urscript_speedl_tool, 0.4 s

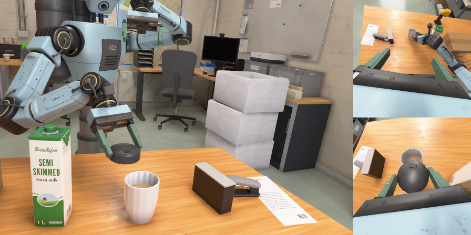R -112 291 653, 52 64 -56, -75 1 -67, 80. L -117 16 970, 14 64 -75, -98 0 -18, 110. Camera 445, 3 29 96, 100 -9 0

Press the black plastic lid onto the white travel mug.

speedl(in_tool([0.055, 0.003, 0.065, 0.00, 0.00, 0.00]), a=5) # right
rq_move(70) # right
speedl(in_tool([0.000, 0.000, 0.000, 0.00, 0.00, 0.00]), a=5) # left
rq_move(0) # left
